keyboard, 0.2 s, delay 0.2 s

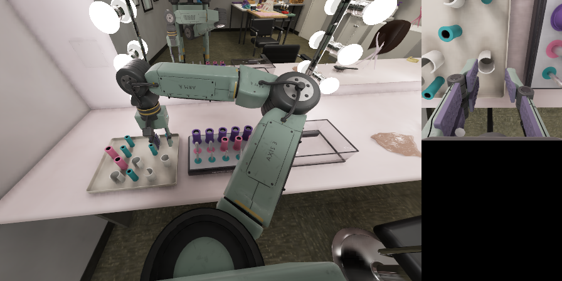R -179 403 343, 1 100 0, 100 -1 10, 36. Base. Head -6 49. Camera 533, 0 75 66, 100 0 0

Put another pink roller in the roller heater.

> a45 f3 s8
